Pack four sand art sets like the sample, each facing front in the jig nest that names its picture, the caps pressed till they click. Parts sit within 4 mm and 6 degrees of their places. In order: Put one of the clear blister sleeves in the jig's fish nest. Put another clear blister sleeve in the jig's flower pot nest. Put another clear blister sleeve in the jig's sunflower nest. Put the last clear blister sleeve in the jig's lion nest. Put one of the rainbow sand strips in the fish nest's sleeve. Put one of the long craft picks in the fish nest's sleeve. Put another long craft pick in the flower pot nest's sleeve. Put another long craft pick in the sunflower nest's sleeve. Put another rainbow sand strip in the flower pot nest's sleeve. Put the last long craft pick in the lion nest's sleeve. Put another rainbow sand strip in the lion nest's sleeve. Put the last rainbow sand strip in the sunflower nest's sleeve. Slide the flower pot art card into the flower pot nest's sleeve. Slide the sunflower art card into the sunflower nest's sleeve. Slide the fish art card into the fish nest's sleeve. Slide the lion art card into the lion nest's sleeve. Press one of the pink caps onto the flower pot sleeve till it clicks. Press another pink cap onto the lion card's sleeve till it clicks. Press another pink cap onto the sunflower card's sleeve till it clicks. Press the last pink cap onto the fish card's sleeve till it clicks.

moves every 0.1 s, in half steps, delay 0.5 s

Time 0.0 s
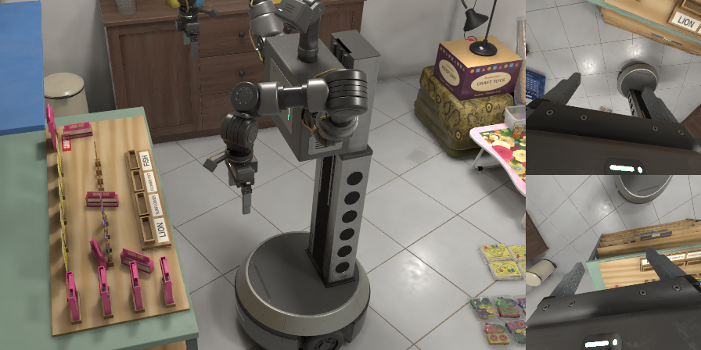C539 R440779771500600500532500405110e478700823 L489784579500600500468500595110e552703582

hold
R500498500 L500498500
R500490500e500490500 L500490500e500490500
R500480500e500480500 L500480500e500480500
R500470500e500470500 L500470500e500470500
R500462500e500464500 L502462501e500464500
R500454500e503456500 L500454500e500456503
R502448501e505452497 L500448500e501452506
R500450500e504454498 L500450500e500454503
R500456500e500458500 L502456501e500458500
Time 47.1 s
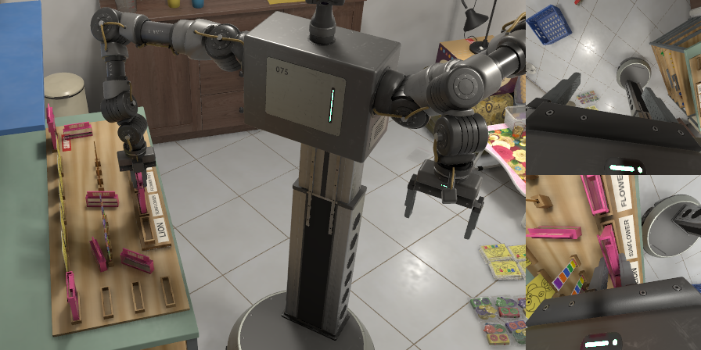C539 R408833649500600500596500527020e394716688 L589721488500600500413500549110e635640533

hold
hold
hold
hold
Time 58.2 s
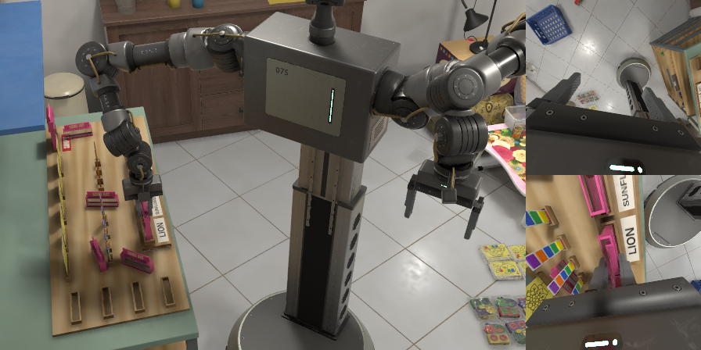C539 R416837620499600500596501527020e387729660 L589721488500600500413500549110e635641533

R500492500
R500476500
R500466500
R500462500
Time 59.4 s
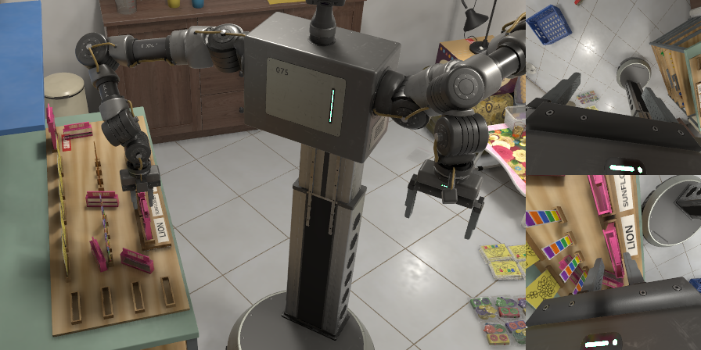C539 R413826620499600500596501527021e387723665 L590721488500600500413500549110e635641533

R437508499
R454506500
R472504501
R487502500
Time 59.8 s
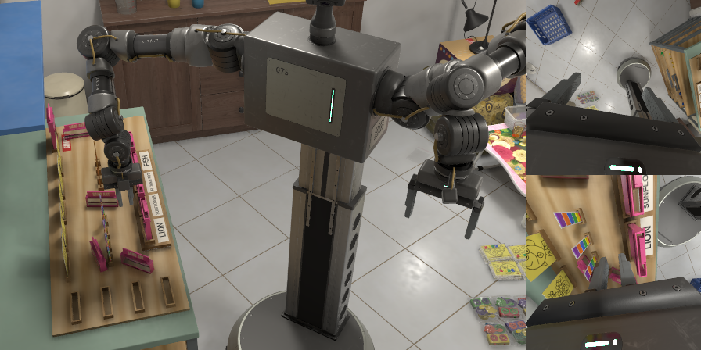C539 R398827620500600500596500527020e388721668 L590721488500600500413500549110e635641533

hold
hold
hold
hold
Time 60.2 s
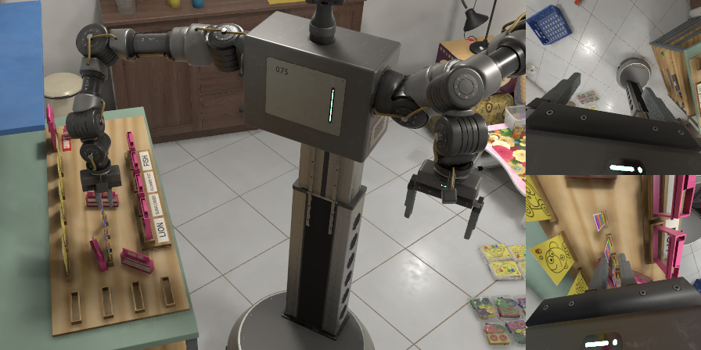C539 R386829619500600500596500527020e387721667 L589721488500600500413500549110e635640533

hold
R500512500500504500500
R500522500
R500524500501502498500
R501520498
R501512498
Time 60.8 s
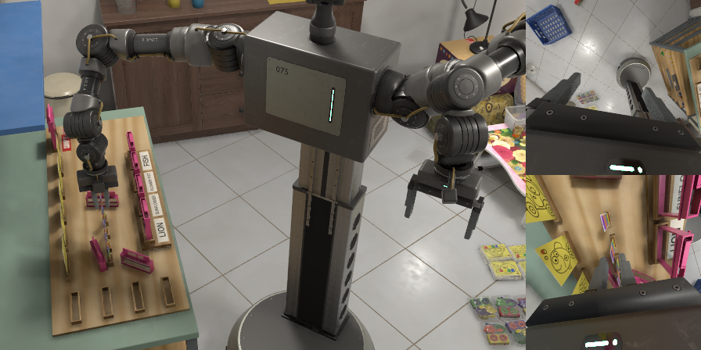C539 R385829619500600500596500527020e387721667 L590721488500600500413500549110e635640533

hold
hold
R502500501500502500480
hold
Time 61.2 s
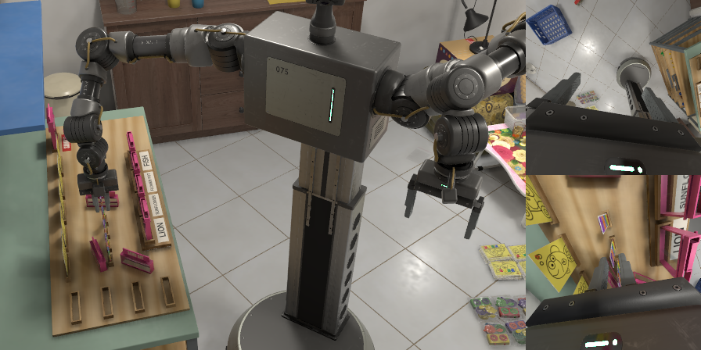C539 R385834619500600501597499525020e387723664 L590721488500600500413500549110e635640533

R500500500
hold
R500496500
R500484500
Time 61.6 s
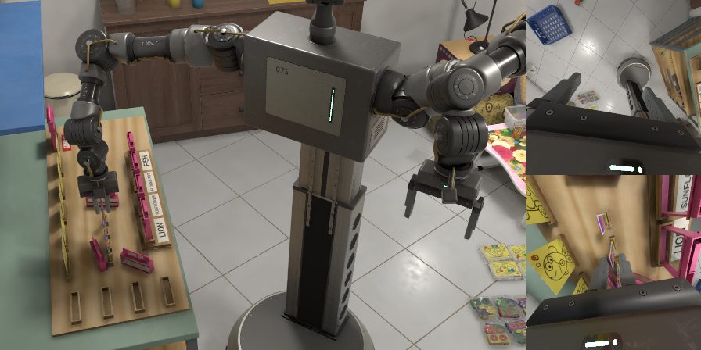C539 R385834619500600501597499525020e387723664 L590721488500600500413500549110e635640533

R500466500
R500446500
R500428503
R500414513500500500500
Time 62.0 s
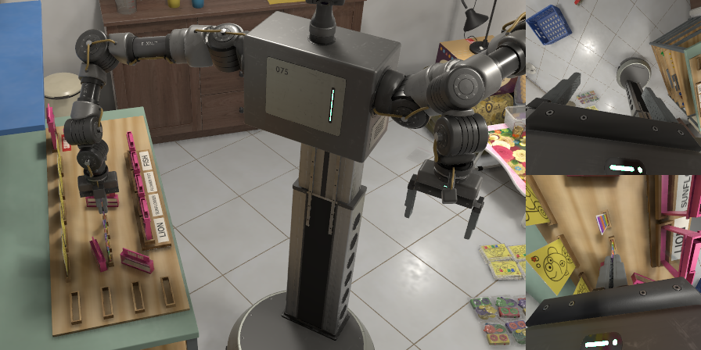C539 R385834619501600501597499525003e387723664 L590721488500600500413500549110e635640533

R502408527
R503416545
R503434561
R504454582
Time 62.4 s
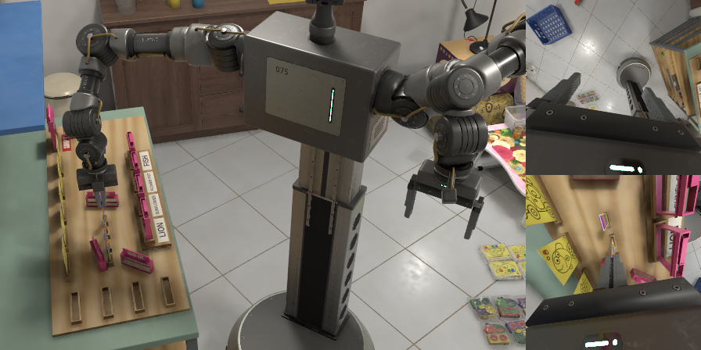C539 R385823619500600500597500525003e388719669 L589721488500600500413500549110e635640533

R505470598500498500500
R504484608e553484595
R506494612e558490594
R506498612e565490589
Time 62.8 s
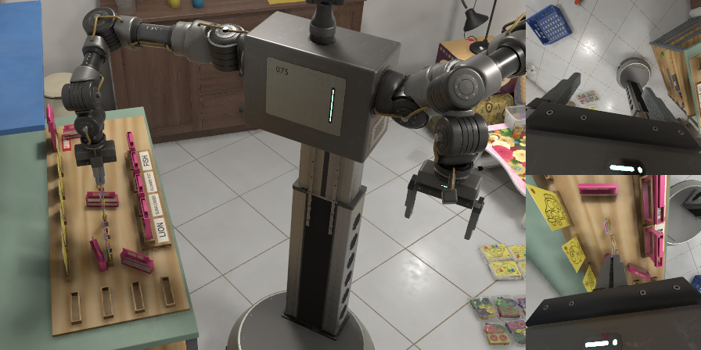C539 R385808626500600500597500525003e390714678 L590721488500600500413500549110e635640533

R505496613e570484583
R506496612e570484573
R506498612e571484566
R506498612e570486557
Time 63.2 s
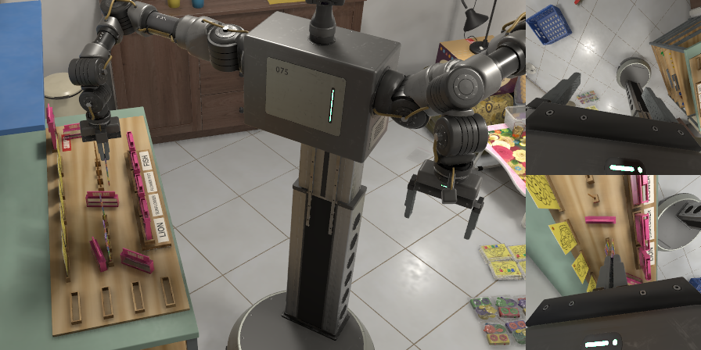C539 R386802646500600500597500526003e399709697 L589721488500600500413500549110e635641533

R506496612e569484552
R505496598e559486541
R504498582503498500500e545490530
R501498560
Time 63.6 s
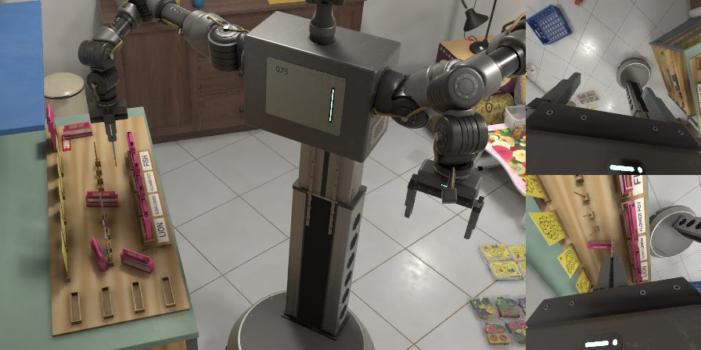C539 R387802670500600500597500526003e413707715 L590721488500600500413500549110e635640533

R501500541
R500498520
hold
hold
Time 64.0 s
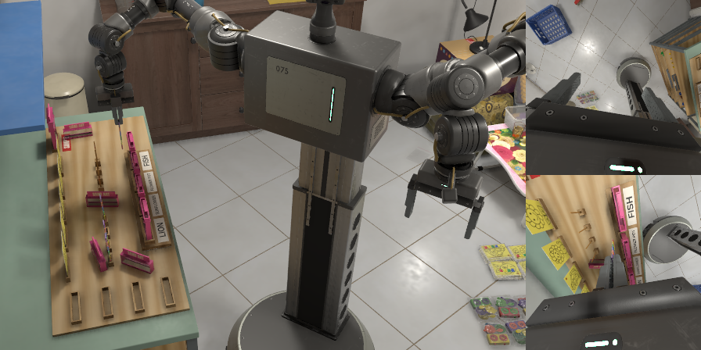C539 R388801693500600500597500526003e429703727 L590721489500600500413500549110e635640532

hold
hold
hold
hold
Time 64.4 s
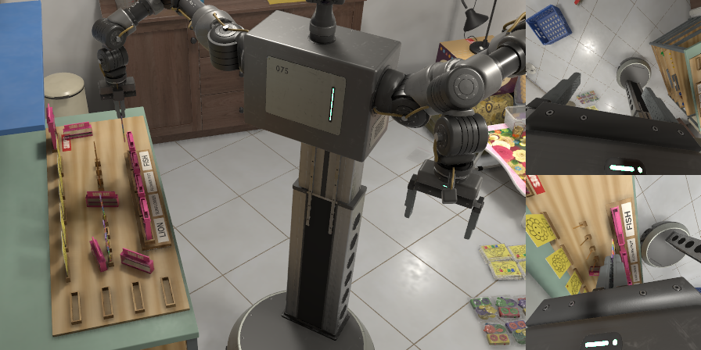C539 R388801699500600501596499527003e432702729 L590721488500600500413500549110e635640532

R509500502497500500500
R515502504
R519502505
R518502504
R518504504
R515508504
R510518503
R503526502
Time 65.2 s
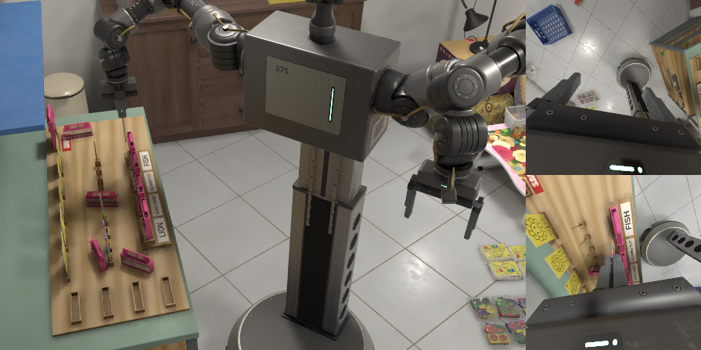C539 R390801699500600500596500526003e434702730 L589721488500600500413500549110e635640532

R502520501
R500508500
hold
hold
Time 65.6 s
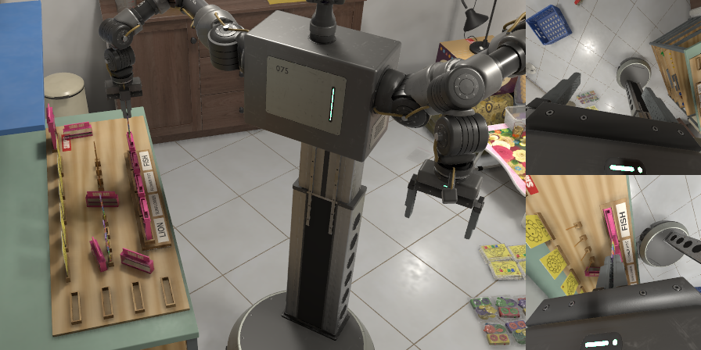C539 R394803700500600500596500527003e436703731 L590721488500600500413500549110e635640532

R500522500
R500546500e493530499
R498566499
R500576500499500502500
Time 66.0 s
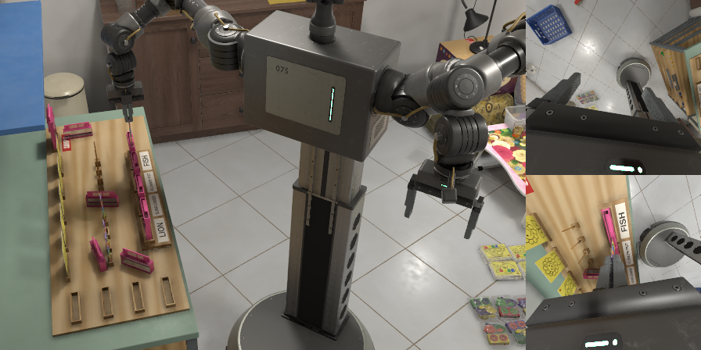C539 R394806700500600500596500527003e436704731 L589721488500600500413500549110e635640532

R502574501498500503500
R505564504498500506500
R506544502e503530500
R504526501e504522501
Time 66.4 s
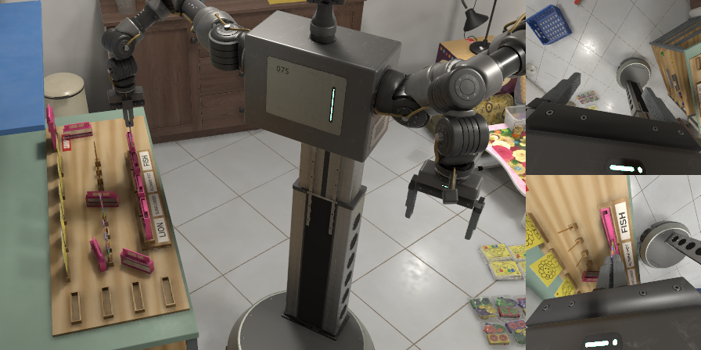C539 R394814700500600500596500527003e434709730 L590721488500600500413500549110e635640533

R502514501
hold
hold
hold
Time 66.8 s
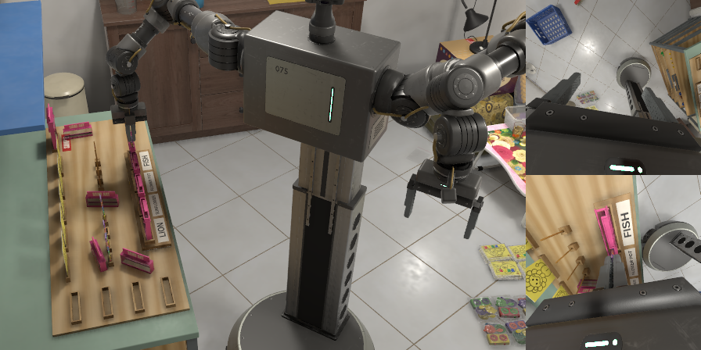C539 R394828701498600498596503527003e433716729 L589721488500600500413500549110e635640533

hold
R500500500500500500517
hold
hold
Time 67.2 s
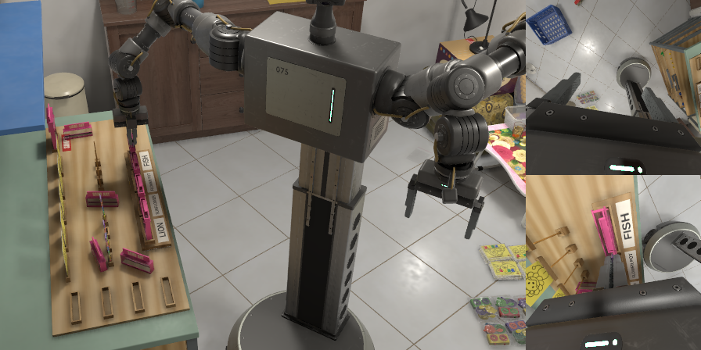C539 R395829701498600498596503527003e433718729 L590721488500600500413500549110e635641533

hold
hold
hold
R501490498
R501476498
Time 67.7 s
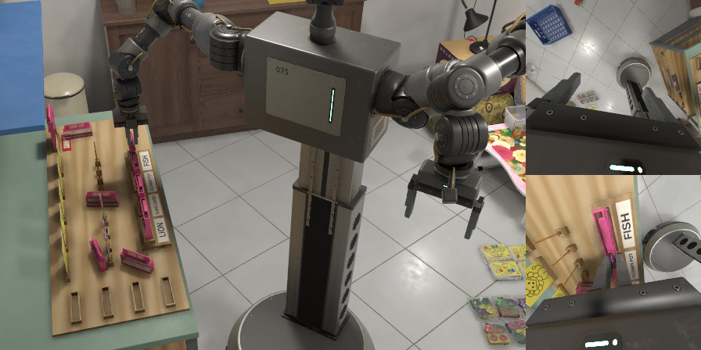C539 R395829701498600498596503527020e433718729 L590721488500600500413500549110e635641533

R493468502
R478470503
R459476506
R440484509
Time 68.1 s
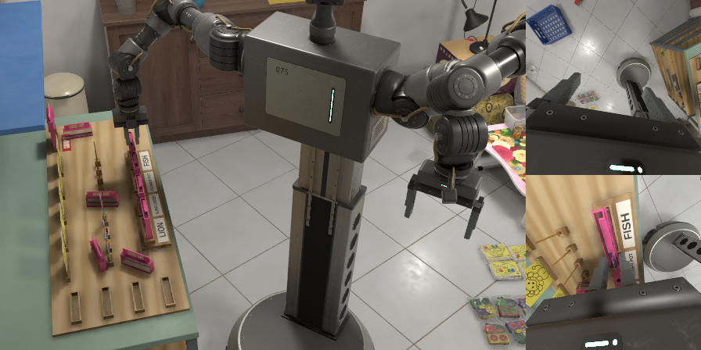C539 R395829701498600498596503527020e433718729 L590721488500600500413500549110e635641533

R422500512501500498500
R405520514501500496500e427520448
R402532515e426526439
R412532512501500498500e428524436
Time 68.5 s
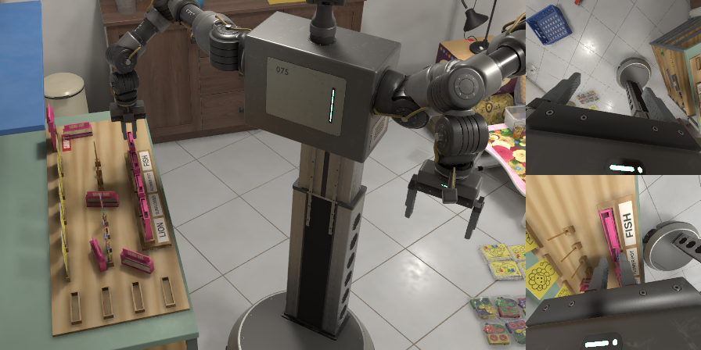C539 R390823701498600498596503527020e431714728 L590721488500600500413500549110e635641533

R431524510
R451514507
R469508507
R486504504502500501500
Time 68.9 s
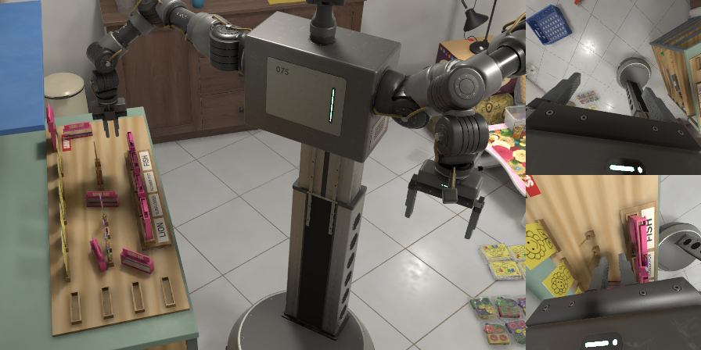C539 R372826704500600498596500527020e418717719 L590721488500600500413500549110e635640533

hold
hold
hold
hold
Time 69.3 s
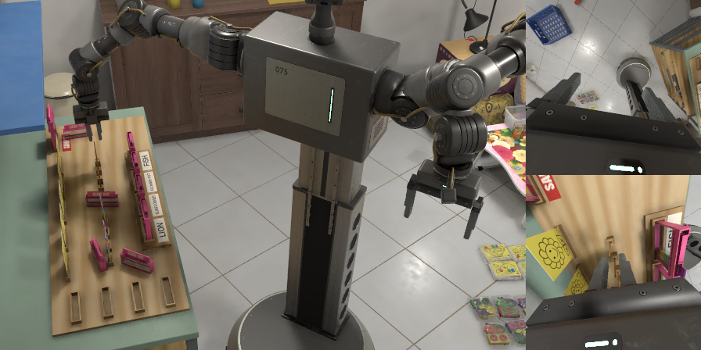C539 R361830706500600499596500527020e408719709 L589721488500600500413500549110e635640533

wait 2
R488498506502500504500e482476484
R486506504e462458460
R505520494501498498500e457468451
R512526491e471490462
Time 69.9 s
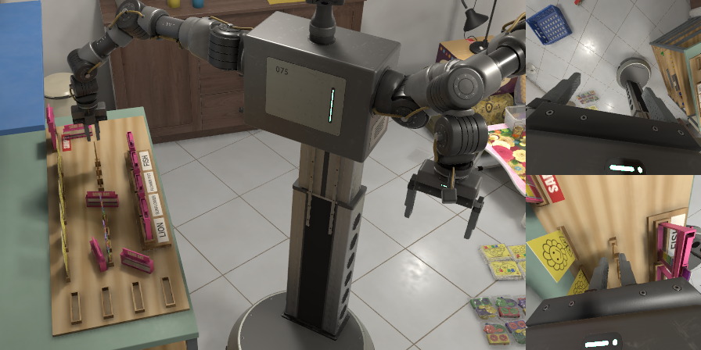C539 R360830706500600500596500527020e408719708 L589721488500600500413500549110e635640533

R507518495500500497500e484500475
hold
hold
R502500501500500500496
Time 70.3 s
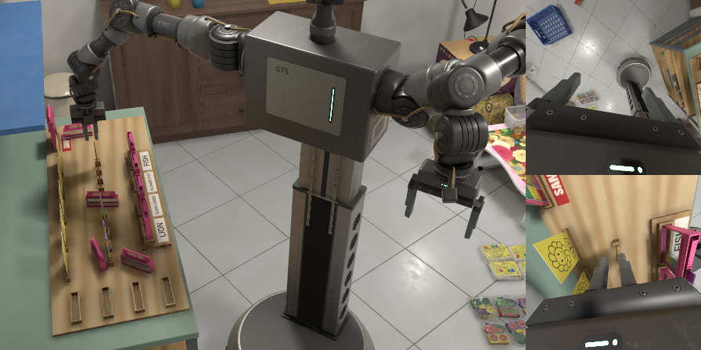C539 R359831706499600501596501527020e402714702 L590721489500600500413500549110e635640533

hold
hold
R500500500500500500496
hold
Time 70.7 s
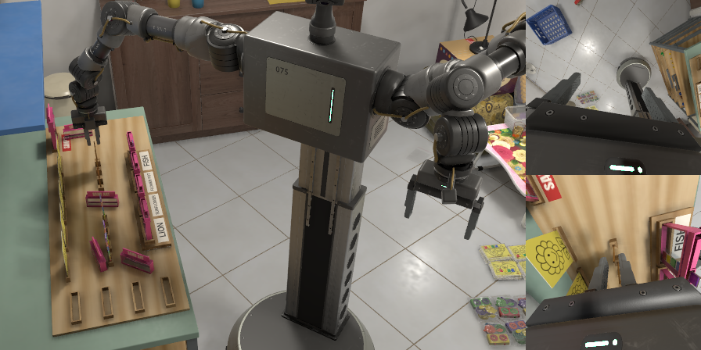C539 R360834706501600501596499527020e400714698 L590721488500600500413500549110e635640533

R502500501500500500497
hold
R500498500500500500497
hold
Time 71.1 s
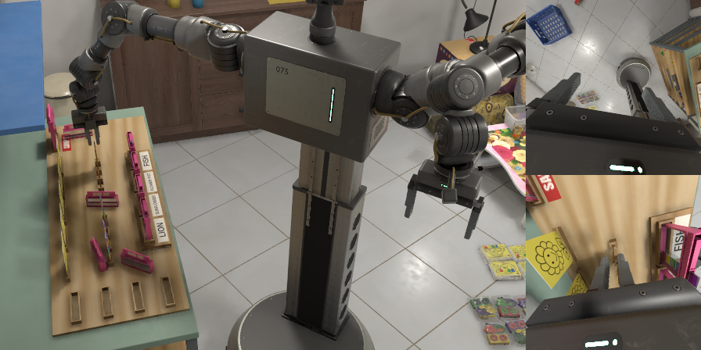C539 R360834706501600501596499527013e400714698 L589721488500600500413500549110e635640533

R500500500500500500497
hold
hold
R500498500500500500506
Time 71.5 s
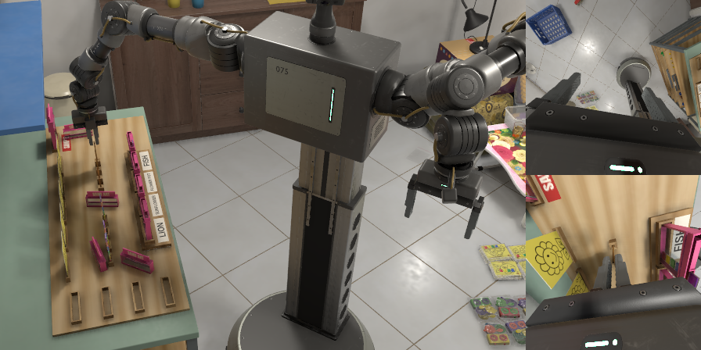C539 R360834706501600501596499527003e400714698 L590721489500600500413500549110e635640533

R500492500
R500482500
R502468501
R502456501e519474528
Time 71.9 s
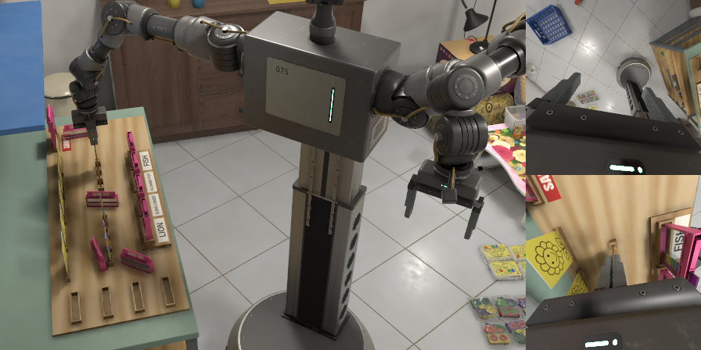C539 R360834706501600501596499527002e400714698 L590721488500600500413500549110e635640533

R509444505
R521434509
R537432514
R552434521
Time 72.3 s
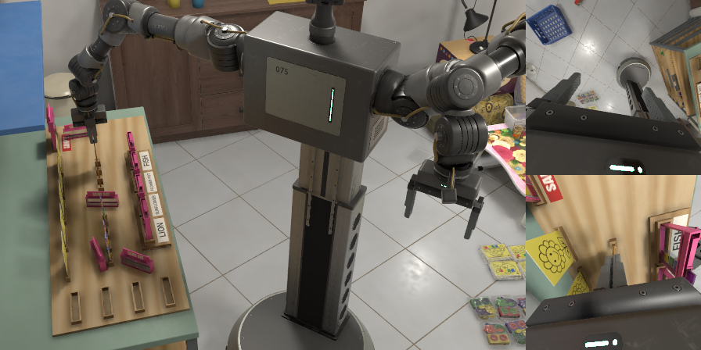C539 R360831706501600501596499527002e401713700 L589721488500600500413500549110e635640533

R569440529
R582444534
R582452534
R571460530
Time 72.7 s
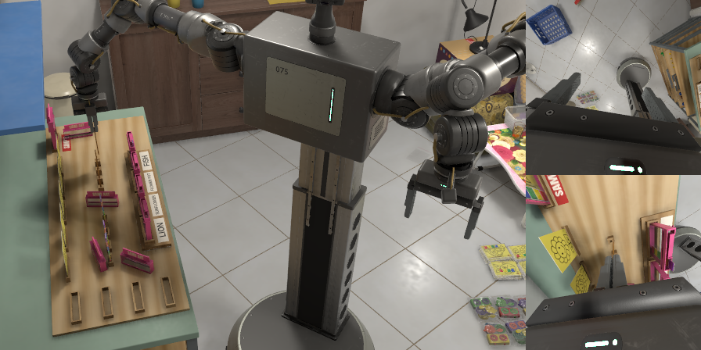C539 R364817708500600501596499527002e409704711 L589721488500600500413500549110e635640533

R554472522
R539480515
R522490507
hold
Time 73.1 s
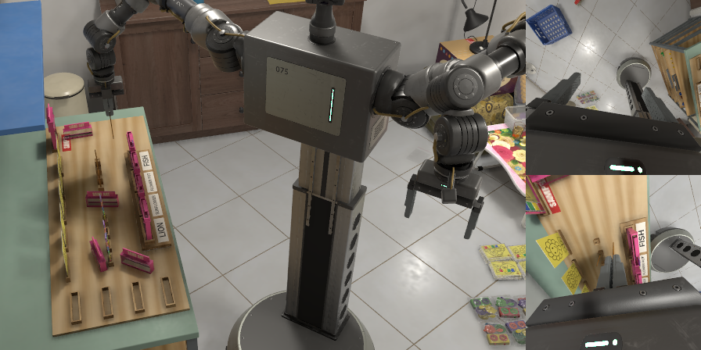C539 R378807713500600501596500527002e420695720 L589721488500600500413500549110e635640533

R502500501
hold
hold
hold
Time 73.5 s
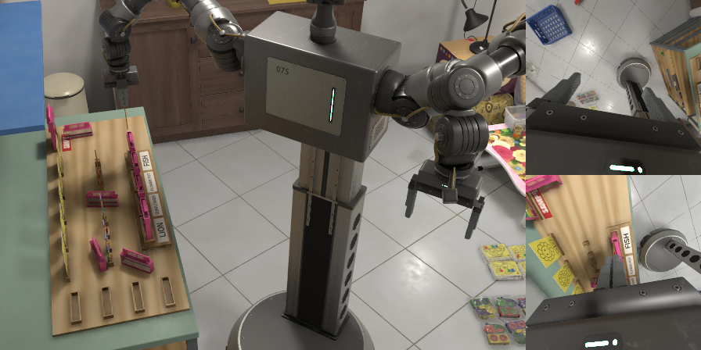C539 R389801718500600501596500527002e432687726 L590721488500600500413500549110e635640533

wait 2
R500502500
R502506501
R502508501
R500512500
R500518500
R500522500
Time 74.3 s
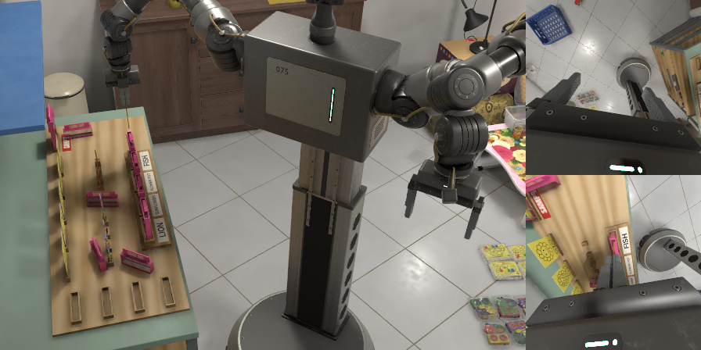C539 R389801718501600501596499527002e432687726 L590721488500600500413500549110e635640533

R500514500
hold
hold
hold
